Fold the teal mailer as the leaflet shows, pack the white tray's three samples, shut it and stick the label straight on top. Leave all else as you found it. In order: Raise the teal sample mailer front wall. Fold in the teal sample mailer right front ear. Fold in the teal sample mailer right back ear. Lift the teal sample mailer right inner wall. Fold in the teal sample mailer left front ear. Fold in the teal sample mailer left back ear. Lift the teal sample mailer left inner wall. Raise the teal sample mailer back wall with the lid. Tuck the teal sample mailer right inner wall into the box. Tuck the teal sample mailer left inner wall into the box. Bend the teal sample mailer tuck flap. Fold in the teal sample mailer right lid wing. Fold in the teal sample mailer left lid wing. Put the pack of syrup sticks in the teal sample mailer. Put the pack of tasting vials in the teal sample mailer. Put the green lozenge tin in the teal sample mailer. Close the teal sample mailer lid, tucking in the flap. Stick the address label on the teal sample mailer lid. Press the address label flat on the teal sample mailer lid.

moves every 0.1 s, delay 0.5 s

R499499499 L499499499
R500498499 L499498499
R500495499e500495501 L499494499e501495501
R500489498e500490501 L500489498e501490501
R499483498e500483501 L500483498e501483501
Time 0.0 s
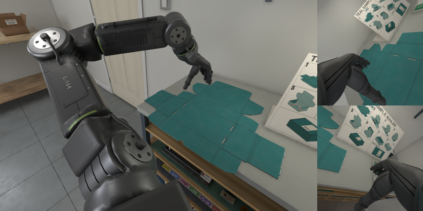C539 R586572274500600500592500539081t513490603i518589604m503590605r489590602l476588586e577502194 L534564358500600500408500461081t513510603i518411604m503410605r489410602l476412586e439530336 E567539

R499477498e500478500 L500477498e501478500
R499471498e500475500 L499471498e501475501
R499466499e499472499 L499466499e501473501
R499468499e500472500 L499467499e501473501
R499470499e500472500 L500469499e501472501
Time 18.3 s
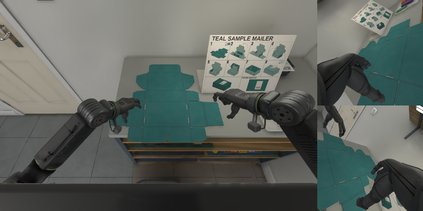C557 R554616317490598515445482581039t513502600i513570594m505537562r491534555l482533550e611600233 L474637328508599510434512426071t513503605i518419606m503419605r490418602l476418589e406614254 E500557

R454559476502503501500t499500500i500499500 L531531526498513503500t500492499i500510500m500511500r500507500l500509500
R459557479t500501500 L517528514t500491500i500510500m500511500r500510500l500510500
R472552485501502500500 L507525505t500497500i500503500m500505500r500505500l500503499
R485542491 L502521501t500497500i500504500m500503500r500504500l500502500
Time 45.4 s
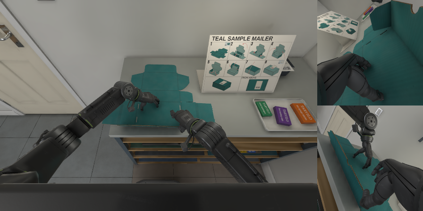C557 R516642316486596524454472584026t513513591i513566592m505537562r492534556l483532550e583621232 L487659349501600501405501469072t512502604i517419606m502416605r489419602l477420590e423608284 E500557

R500496520 Lt500486501i500506501m501505501
R500496514 Lm501506501
R500494506 Lt500487501
R500487499
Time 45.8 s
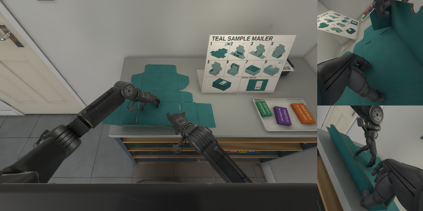C557 R514648320487596524454473585026t513513591i513566592m505537562r492534556l483532550e580622235 L487659349501600501405501469074t513503604i517419606m502413605r489419602l477420590e422608284 E500557

R500479494t499501500
R500473494 Lm501505501
R510472501499496500500t500501500
R530476513499490499500
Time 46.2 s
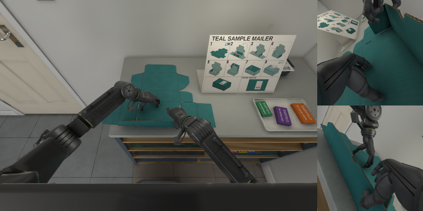C557 R514647324488597522454474585026t514513591i513566592m505537562r492534556l483532550e579623239 L487659349501600501405501469074t513502604i518419606m502413605r489419602l477420590e422608284 E500557

R550480522498483499500
R563483528498479498500
R561490535498481499500
R548506545
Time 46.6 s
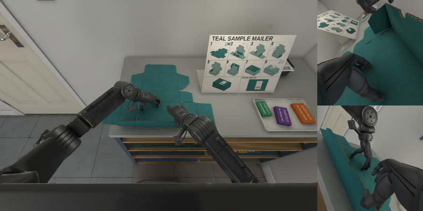C557 R514640323488597523454474585026t513513591i513566592m505537562r492534556l483532550e579623240 L487659349501600501405501469074t513502604i518419606m503413604r489419602l477420590e422608284 E500557

R534522554499494501500 Lt500490501i500504500
R525533559 Lt500492501i500503500
R521538560 Lt500494501
R520540560 Lt499496501i500502500
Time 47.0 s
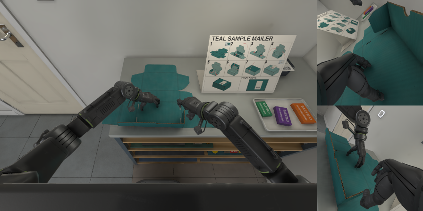C557 R532634330486597518437477574025t513514591i513566592m505537562r492534556l483532550e600609251 L487659349501600501405501469072t513502604i518420606m503414605r489419602l477420590e422608284 E500557

R516544558 Lt499497501m500503501
R511549554 Lt499498500i500501500
R506546544 Lt499497500
R501532527 Lt499495501i500501501
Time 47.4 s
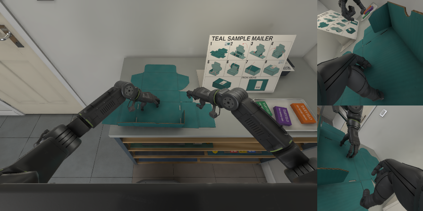C557 R542642348484597516433477571025t513514591i513566592m505537562r492534556l483532550e601606261 L487659349500600501405500469071t514501605i518420605m503415605r489419602l477420590e422608283 E500557

Lt499496501
Lt499497500
Lt499494500i500502500
Lt499489501i500505500m501505501
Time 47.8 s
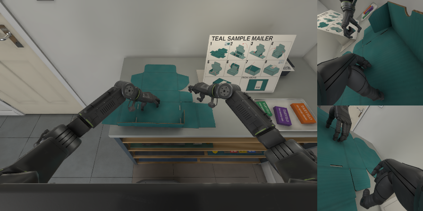C557 R547656366483597516433477571025t513514591i513566592m505537562r492534556l483532550e590607274 L487659349500600501405500469071t514501605i518421605m503415604r489419602l477420590e422608283 E500557

Lt500487501i500506500
Lt499490501i500504501
Lt499492501m500504501
R499501500 Lt499494501i500502501
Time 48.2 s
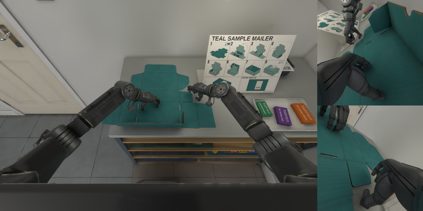C557 R547660369484597516433477571025t513514591i513566592m505537562r492534556l483532550e586607277 L487659349501600501405501469071t513501605i518420606m503415605r489419602l477420590e422608283 E500557

Lt499493501i500503500
Lt499490501i500504500m500505501
R499500500 Lt500486500i500506500m500506500
hold
Lt499487501
R499501500 Lt499492501i500503501m501503501
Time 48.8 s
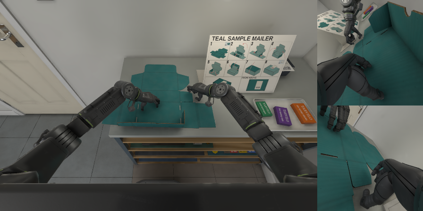C557 R547660369484597516433477571025t513514591i513566592m505537562r492534556l483532550e586607277 L487659349500600500405501469070t514500605i518421606m503414605r489419602l477420590e422608283 E500557

R497505500 Lt499494501i500502501
R495510500 Lt499496500i500501500
R491509500
R488506501 Lt499494500i500502500
R486504500 Lt499496501
R486503501 Lt499497501i500501501
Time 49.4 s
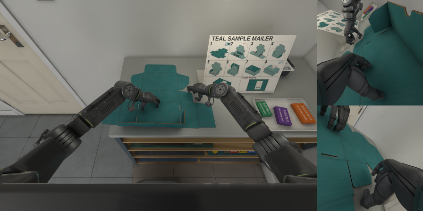C557 R547660369484597516433477571025t513514591i513566592m505537562r492534556l483532550e586607277 L487659349500600500405500469069t514500605i518421606m503416604r489419602l477420590e422608284 E500557

R490500500t502499501 Lt499498500
R492496501t504500501 Lt499499500i500499500m500501501
R492489501 Lt500495501i500501500m500502501
R491483501t507501500
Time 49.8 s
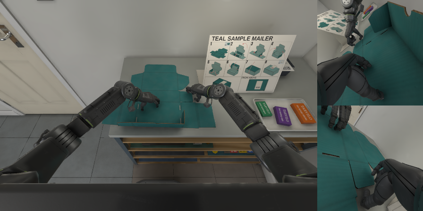C557 R545662370484597516433477571025t512514590i513566592m505537562r492534556l483532550e584608278 L487659349500600501405501469069t513501604i518421605m503416605r489419602l477420590e422608284 E500557

R488477500t508503499 Lt499496501i500499500
R484475500t509504498 Lt499494501i500500499
R481477500t510505498 Lt500492500i500502500
R480481500t511505498 Lt500490500
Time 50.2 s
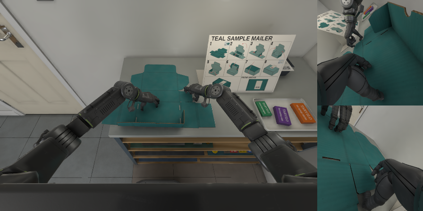C557 R543662369484597516433478571027t509512591i513566592m505537562r492534556l483532550e584608278 L487659349501600501405501469069t513501605i517422606m503417605r489419602l477420590e422608283 E500557

R483487500t510504498 Lt500492501i500499501
R488494500t510503499 Lt500494501i500498500
R502496500t510502499 Lt500496501i500497500
R518498499t508500500 Lt500497500m501498500
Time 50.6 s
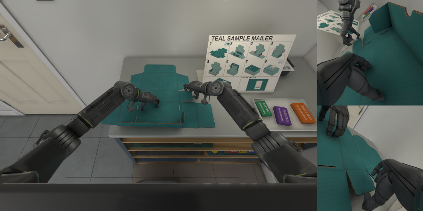C557 R540655370484597516433477570028t509511591i513566592m505537562r492534556l483532550e585607278 L486659349501600501405501469068t513502605i517424606m503420605r489419602l477420590e421608283 E500557

R529510499t506499501 Lt500498500
R532524499t497498501 Li500496499
R523537499t493498501 Lt499499500
R510539500502500501500 Lt499500500m500498500
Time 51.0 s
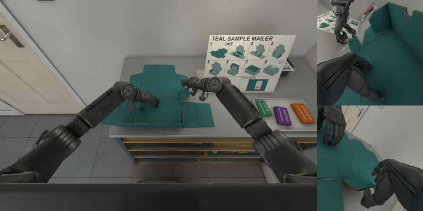C557 R537649370484597516433477570023t514516589i513566592m505537562r492534556l483532550e586606279 L487659349501600501405501469067t513502605i517425606m503421605r489419602l477420590e422608284 E500557

R501529500 Li500496500
R498517500 Lm500498500
R499507500t499499500
hold
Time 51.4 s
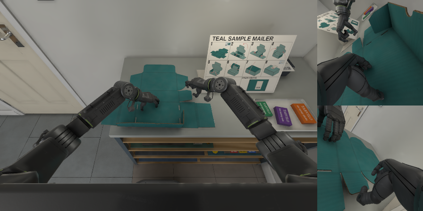C557 R545653369484597516433477571024t519515590i513566592m505537562r492534556l483532550e589606277 L487659349501600501405501469067t513501604i517424606m503420605r489419602l477420590e422608283 E500557

hold
R497501501t500499500
R493501502i500499499
R480501502500499501500t501499501
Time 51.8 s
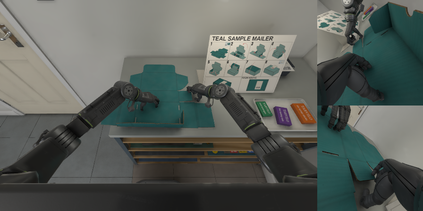C557 R547662369483597518433475570025t514514590i513566592m505537562r492534556l483532550e586608277 L487659349501600500405501469067t513502604i517424606m503420605r489419602l477420590e422608283 E500557

R470499501501499502500
R470492500503499503500
R476483500504500504500
R480475501t499500500
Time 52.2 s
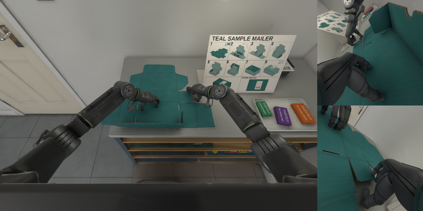C557 R546662369483597518433475570026t513513590i513566592m505537562r492534556l483532550e585608277 L487659349501600500405501469068t513502604i517424606m503419605r489419602l477420590e422608283 E500557

R477472501500500500500
R471474501498500498500
R465479502497500497500t501501499
R461487502497500497500
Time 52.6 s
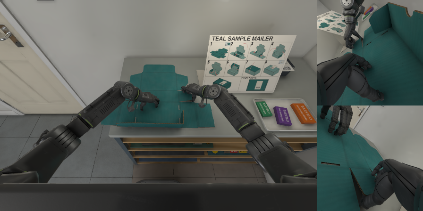C557 R538660370481596520433472569026t513512591i513565591m505537562r492534556l483532550e583610277 L487659349501600500405501469068t513502604i517424606m503419605r489419602l477420590e422608283 E500557

R459496502496500497500
R460506501497501497500t503502499r499500500
R462515502497501498500t505504499m500499500
R467523502t507506498
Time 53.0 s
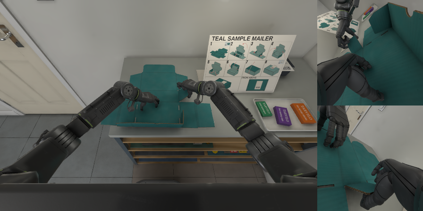C557 R530652370481596519433473569026t512512591i513565591m505537562r492534555l483532550e583609278 L487659349501600500405502469068t513502604i517425606m503419605r489419602l477420590e422608283 E500557

R475527502t506504498
R484522501t505502499
R491516500
R496510500t502500500
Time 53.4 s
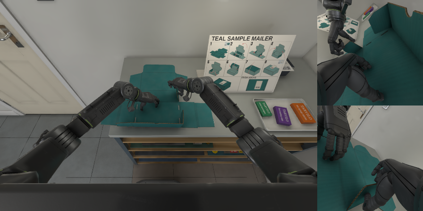C557 R518651370485598516432478570030t507510592i513565591m505538563r492534555l483532550e576609283 L487659349501600501405502469068t512502604i516425606m503419605r489419602l477420590e422608284 E500557

Rt500499500
Rt499499501
R501499500t499498501
R507483500500497500500t498498501
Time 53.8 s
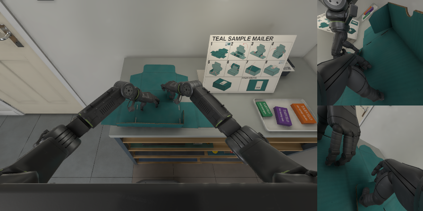C557 R511658370485598515432479570023t517515589i513565591m505537563r491534555l482532550e569611284 L487659349501600500405501469068t513502604i517424606m503419605r489419602l477420590e423608283 E500557

R516466500500495500500t498498501
R532455500501495500500t497498501
R547456499
R560468498500498500500
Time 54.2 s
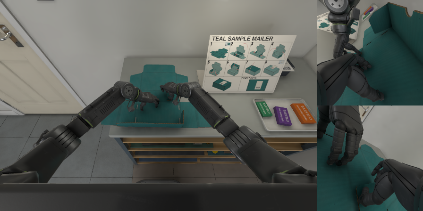C557 R510660370485598515432479571023t517515590i513565591m505537563r491534555l482532550e567611284 L487659349501600500405501469068t513502604i517424606m503419605r489419602l477420590e423608284 E500557

R566483496t499500500
R566499486499497500500
R564509474500496501500
R562516464500494501500
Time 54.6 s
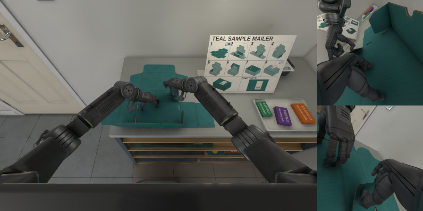C557 R518648370485598515429479567026t514513591i513565591m505537563r491534555l482532550e576608284 L487659349501600500405501469068t513502604i517424606m503419605r489419602l477420590e423608283 E500557

R561518460500494501500
R560519459500494501500
R559521460500494501500
R553529460500495500500
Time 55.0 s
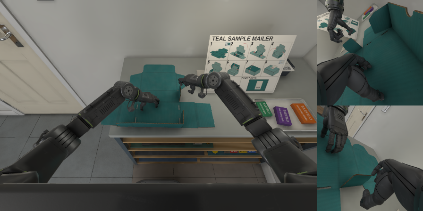C557 R539645366484598514427479565026t513513591i513565591m505537563r491534555l482532550e590605277 L487659349501600500405501469068t513502604i517424606m503419605r489419602l477420590e422608283 E500557

R545535463
R530530474
R516518486
hold
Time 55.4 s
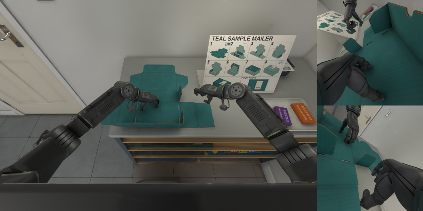C557 R558651353482597514424477560026t513513591i513565591m505537563r491534555l482532550e602604264 L487659349501600500405501469068t513502604i517424606m503419605r489419602l477420590e422608283 E500557

hold
hold
hold
hold
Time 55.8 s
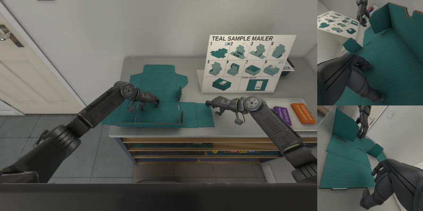C557 R569659344482597514422477558026t513513591i513565591m505537563r491534555l482532550e605604257 L487659349501600500405501469068t513502604i517424606m503419605r489419602l477420590e422608283 E500557

hold
hold
R500500501
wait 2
R498501502500499500500
R495502502
R493506502
R492510502500499500500
R490509501
R487505501
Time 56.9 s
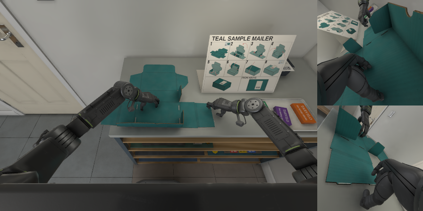C557 R570660343482597513422478558026t513513591i513565591m505537563r491534555l482532550e605604256 L487659349501600500405501469068t513502604i517424606m503419605r489419602l477420590e422608283 E500557

R486504500t501500500
R487503501
R491499501
R493495501t504501500
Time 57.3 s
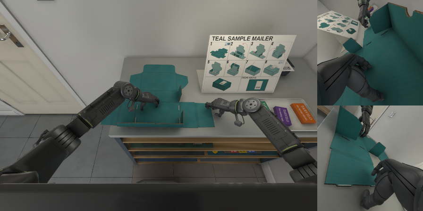C557 R568662344482597513421477557025t513513590i513565591m505537563r491534555l482532550e603605257 L487659349501600500405501469068t513502604i517424606m503419605r489419602l477420590e422608283 E500557

R493487501
R491480501
R487474500t506503499
R482473500t507504498
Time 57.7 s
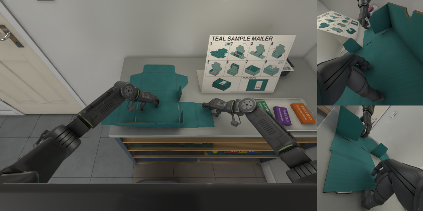C557 R565662344483598513421478557026t511512590i513565591m505537563r491534555l482532550e603605257 L487659349501600501405501469068t513502604i517425606m503419605r489419602l477420590e422608284 E500557

R478474500t508505498
R474477501t509506497
R473483501t509507497
R474490501t509507498
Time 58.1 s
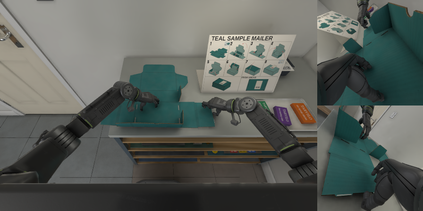C557 R564659344482598513421478557028t510510592i513565591m505537563r491534555l482532550e603604257 L486659349502600501405502469069t513503604i517425606m503419605r489419602l477420590e421608283 E500557

R479498501t509505498
R489503501
R512506500t506499501
R533510499t504496502
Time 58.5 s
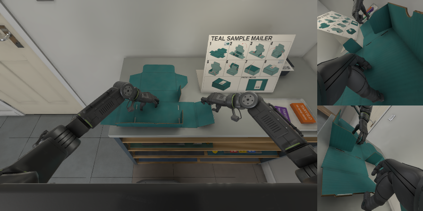C557 R559649344483598514421478557027t510511590i513565591m505537563r491534555l482532550e606601258 L486659349502600501405502469068t512503604i516426606m503419605r489419602l477420590e421608284 E500557

R543523499t503495503
R540535500501501501500t498496502
R524542500501501501500t495497501
R508542500501501501500t494498501
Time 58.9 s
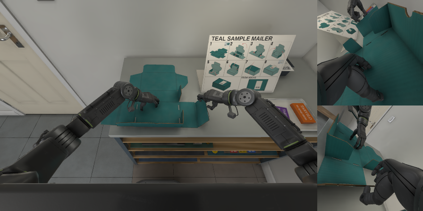C557 R555645345482598513421478557019t517520587i513565591m505537563r491534555l482532550e607601259 L487659349501600501405501469068t512502604i516424606m503419605r489419602l477420590e422608284 E500557

R500530500501500501500
Rt498500500
Ri500501501
R499502500
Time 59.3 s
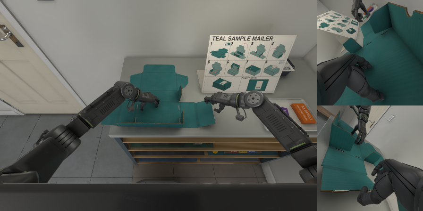C557 R567653344481597513421477557024t518514590i513565591m505537563r491534555l482532550e606602256 L487659349501600500405501469068t513502604i517424606m503419605r489419602l477420590e422608283 E500557

hold
hold
R485501501500500501500
R472499501501500502500
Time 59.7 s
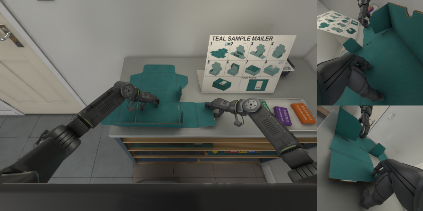C557 R568662344480597514421475557025t514513591i513565591m505537563r491534555l482532550e603605256 L487659349501600500405501469068t513502604i517424606m503419605r489419602l477420590e422608283 E500557

R467487501503500504500
R472473501504500505500
R477460500
R477455500502498503500
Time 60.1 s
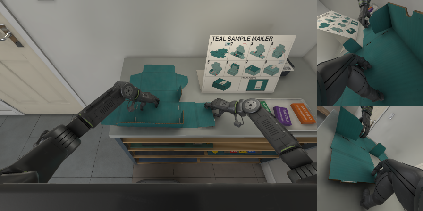C557 R568662344480597514421475557026t513513590i513566592m505537563r491534555l482532550e603605256 L487659349501600501405501469068t513502604i517424606m503419605r489419602l477420590e422608284 E500557

R473453500501497502500
R469454500500495501500
R466457500499494500500
R463461500498493499500
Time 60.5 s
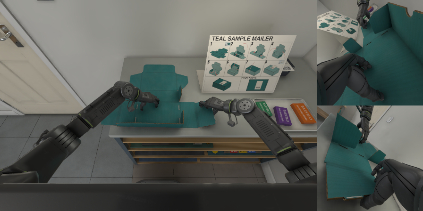C557 R559657344477596517422471556026t513513590i513566592m505537563r491534555l482532550e602606256 L487659349501600500405501469068t513502604i517424606m503419605r489419602l477420590e422608283 E500557

R462466501498494497500r501500500
R461472501497494496500t502502499
R464479501t503503499
R471484501498498498500t504504498
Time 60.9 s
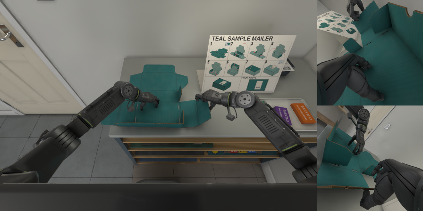C557 R549640344474595517420469552027t512512591i513566592m505537563r491534556l482532550e605603258 L487659349501600500405501469068t513502604i517425606m503419605r489419602l477420590e422608283 E500557

R487486501500501500500t505505498r500499500
R503485501501504502500t505506497 L498507498
R514482501501504503500t505505497r500498499 L492487498
R517480500r499500500 L484465497500498501500t500496501i501499500r500502500l500501500
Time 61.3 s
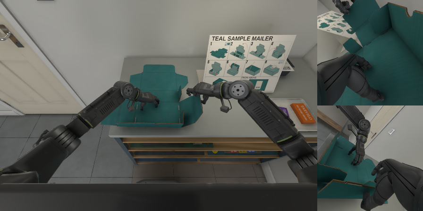C557 R537630344477597513416474547029t511510592i513566592m505537563r492535556l482532550e603602265 L487659349501600501405502469068t513502604i517425606m503419605r489419602l477420590e422608283 E500557

R511479499t501501499 L475448492503489497500t500491501i500503500m500502501
R500483498500499499500t498496501i500503499 L467442483506479492500t500485500i500507500m501503501r500504500l500501501
R476499499497494493500t497494502 L462445476509471488500t500501499i500500499r500501500
R452517503494489486500t497494502 L460450471510467486500t500502500i500500499m500502500r500505500l499502501
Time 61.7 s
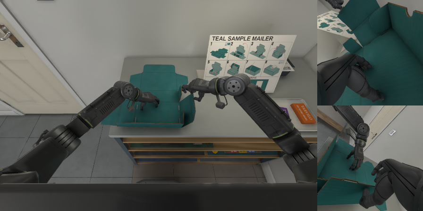C557 R535625343477596514417473549024t515515589i513566592m505537563r492534556l483532550e603601266 L486659348501600500405501469068t513501604i517422606m503418605r489419602l477420590e422607283 E500557

R434531506491485481500t498494503i499504503 L459467461510468487500t500494500i500506500m500506500r500507500l500505501e456501430
R430535507490484480500e443502558 L460485449508471488500t500497500i500506501m500504500r500504500l500507501e461500417
R448526504493487484500e457497543 L461498437508473489500i500506500m500508499r500504500l500505500e468497405
L464503433508476490500t500499500i500505500m500505500r500505500l500504500e477492402
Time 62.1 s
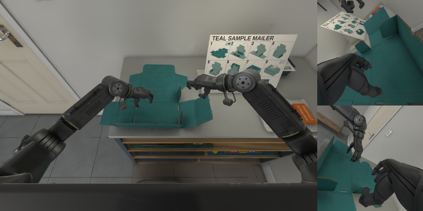C557 R536620343478597513416474548027t515513590i513568591m505537563r491534556l482532550e604599266 L477642344506600506412508453055t513491605i517426606m504421606r489422602l477422591e407606274 E500557

R491504498 L475503448506483493500t500498500m500505500l500503500
L488501469m500505500r500505500
Lt500500499m500501500
Lt500493499i500504500m500502500
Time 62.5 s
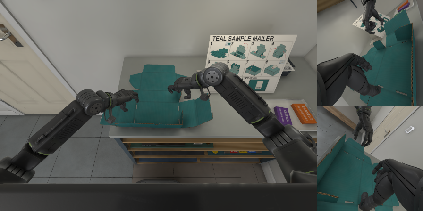C557 R517631345497600501406497535035t513507593i512572594m505537563r491534556l482532550e589600283 L465635330515597520435525428049t513490605i517431606m504427605r490427602l477429592e395606249 E500557

Lt500499500i501500500m500502500
Lt500496500i500502500
Lt500501500i500498500
hold
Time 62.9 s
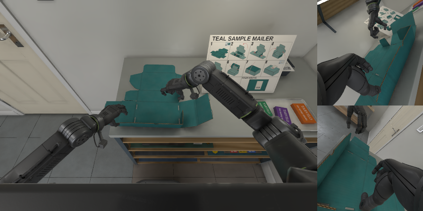C557 R514632345500600500405500532035t513507593i512572594m505537563r491534556l482532550e586600287 L459635319518594527448533421043t513489605i517435605m504433605r490433602l477432592e391604232 E500557

R501499497 L500500498
R501499497
R501499497
hold
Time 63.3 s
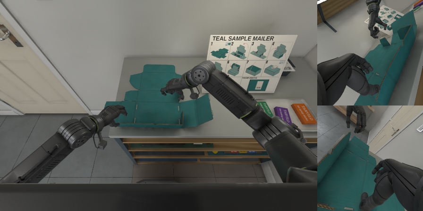C557 R515632345500600500405500532035t513507593i512572594m505537563r491534556l482532550e587600285 L459636318518595527448532421037t513485604i518436606m504434605r490434602l477432592e392604230 E500557

L501499498
hold
hold
hold
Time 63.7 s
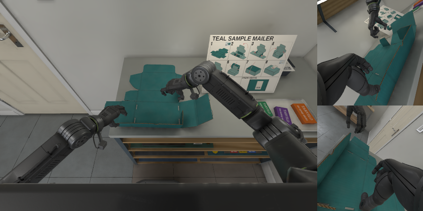C557 R515632344500600500405500532035t513507593i512572594m505537563r491534556l482532550e587600285 L459636318518595527448532421039t513486604i518435605m504435605r490434602l477432592e391603230 E500557

Rt500499502i500502503m500500502
Rt502495507i501507508m499501514r500499507l500500502
Rt502490510i503512510m498517533r499506530l501499516
Rt500486508i504513506m498538538r498528544l498515536
Rt501488503i504506502m499546526r498550536l494544536
